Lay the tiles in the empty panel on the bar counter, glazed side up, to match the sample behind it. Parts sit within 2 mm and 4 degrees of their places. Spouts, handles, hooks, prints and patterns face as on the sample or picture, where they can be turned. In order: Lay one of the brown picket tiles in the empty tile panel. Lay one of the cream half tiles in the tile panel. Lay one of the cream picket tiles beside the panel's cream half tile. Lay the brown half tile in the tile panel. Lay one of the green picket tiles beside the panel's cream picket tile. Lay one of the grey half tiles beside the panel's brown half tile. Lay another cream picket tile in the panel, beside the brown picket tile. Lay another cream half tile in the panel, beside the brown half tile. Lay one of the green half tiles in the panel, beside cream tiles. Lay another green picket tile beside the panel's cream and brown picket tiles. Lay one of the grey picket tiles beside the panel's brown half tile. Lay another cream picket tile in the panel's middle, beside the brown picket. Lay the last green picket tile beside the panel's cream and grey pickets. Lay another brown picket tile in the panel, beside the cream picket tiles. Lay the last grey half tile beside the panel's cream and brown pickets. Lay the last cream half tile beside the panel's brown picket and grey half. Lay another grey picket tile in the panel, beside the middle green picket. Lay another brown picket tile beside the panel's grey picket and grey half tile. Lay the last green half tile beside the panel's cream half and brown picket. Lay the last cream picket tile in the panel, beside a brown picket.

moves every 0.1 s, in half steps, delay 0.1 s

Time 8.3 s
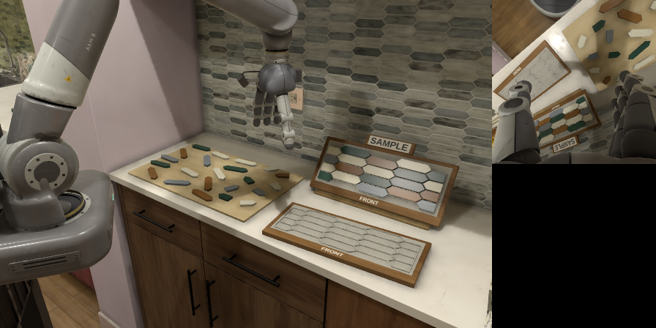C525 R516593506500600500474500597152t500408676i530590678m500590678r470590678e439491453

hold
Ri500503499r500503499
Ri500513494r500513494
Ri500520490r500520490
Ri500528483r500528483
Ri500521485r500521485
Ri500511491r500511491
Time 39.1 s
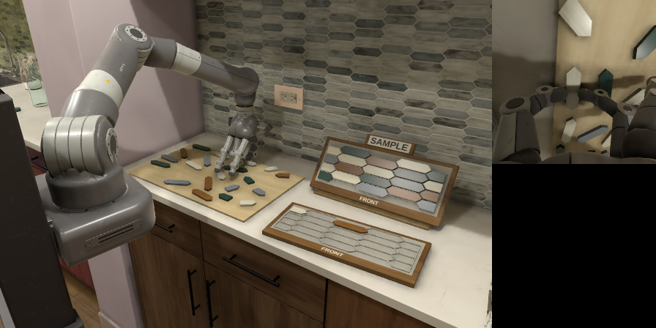C525 R493649576497600496445495417016t500477658i530624657m500517661r470621660e419542528

Ri500494505r500499501
R500498500t500502499i500494505m500496498r500497502
R500494500i500495504r500498502
R501486498500498500500i500494504r500498502
R503480492500494500500i500494504r500496503
R508476481500484500500i500496503r500498501
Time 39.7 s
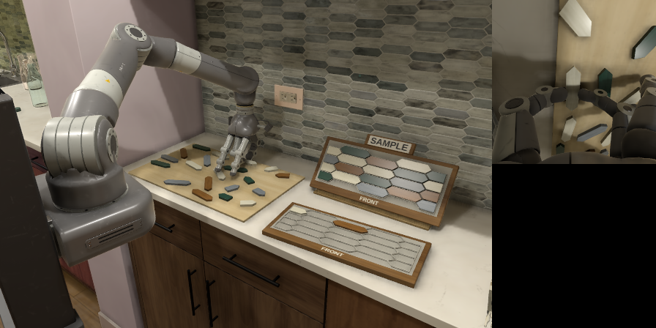C525 R493648576497600496445495416016t500477658i530616663m500517660r470619662e419541528

R513474470499472502500
R520476456499460502500i500498502
R527478441500448500500
R529484432497440501500
R529490428497436501500
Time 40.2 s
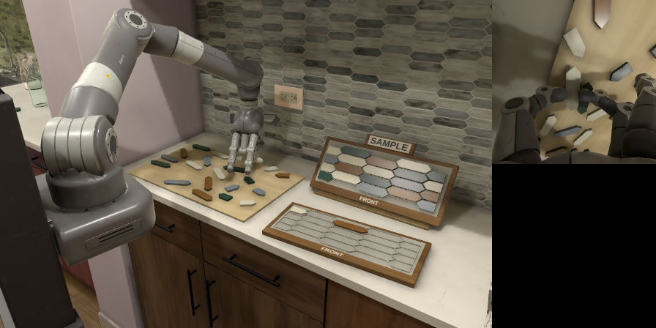C525 R497642566498600495474495403016t500477658i530612667m500517660r470611668e422531523

R530496424497436501500
R529498421498434499500e523458470
R528500422498434499500
R527500424498434499500
R530498424498434499500
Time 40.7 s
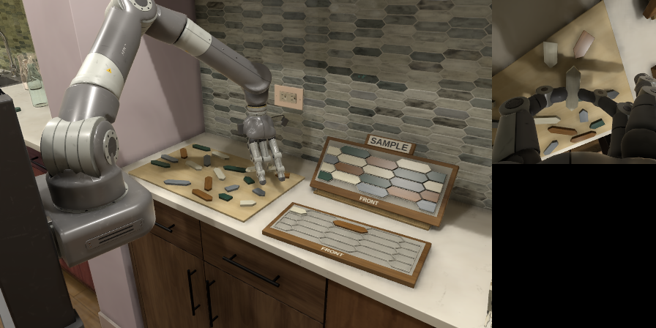C525 R505641545503600494537493407016t500477658i530611667m500517660r470611668e429518514

R529498421498434499500
R528500422498436499500
R528500422498436499500
R529498425498434499500
R531498425498434499500
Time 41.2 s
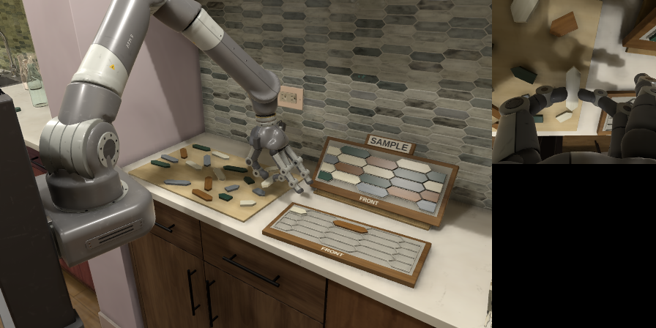C525 R514641523507600496585492448016t500477658i530611667m500517660r470611668e440505501

R533498426498434499500
R534500429498434499500
R534500431501436498500
R536500433501436498500
R540498433501434498500
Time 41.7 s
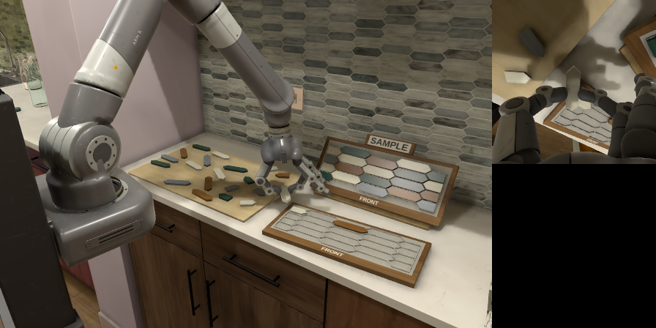C525 R523641503510600501599490510016t500477658i530611667m500517660r470611668e454498483

R542498437500434500500
R545500441501434498500
R544500445501436498500
R541502453501444498500
R536506464501456498500
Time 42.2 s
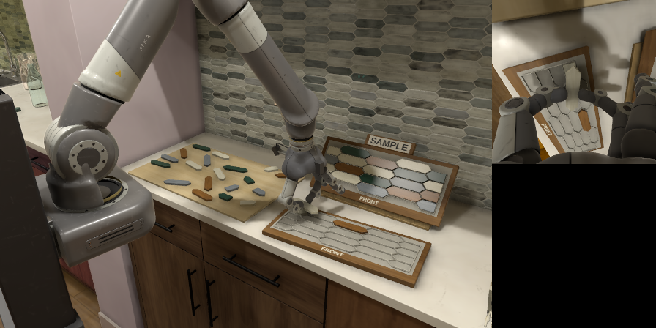C525 R535641486508599508573489567016t500477658i530611667m500517660r470611668e467497465

R526510476500474500500
R516512487500490500500
R506512494500498500500
R503508499
R502504501
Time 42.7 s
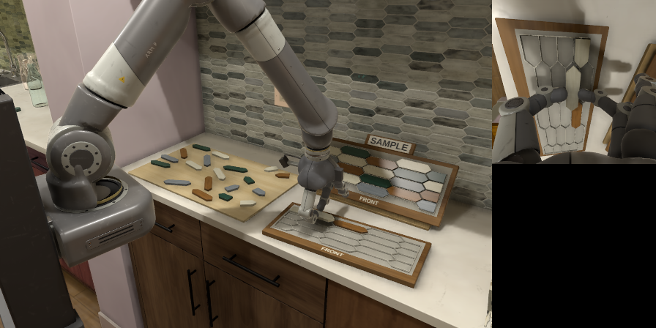C525 R541644480506599510556488582016t500477658i530611667m500517660r470611668e474500458

R500502500
hold
hold
hold
R499506502500498500500
R498512503
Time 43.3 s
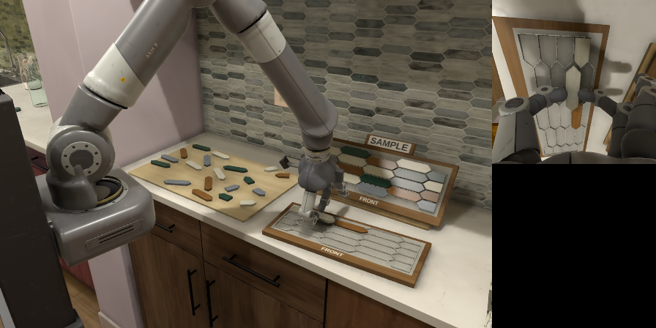C525 R541644480507599510556488582016t500477658i530611667m500517660r470611668e475500458

R499514502
R497510501
R498506499
R500504500
hold
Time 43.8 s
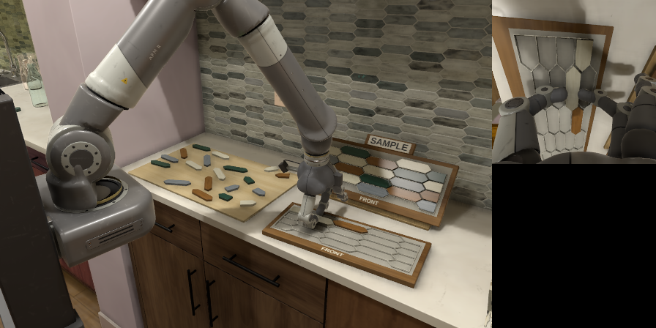C525 R541647481506599510555488582016t500477658i530611667m500517660r470611668e476502459

hold
hold
Rr500505497
Rt500501500m500499500r500502499
Rt500499500m500501500r500499500
Rt500497500m500502500
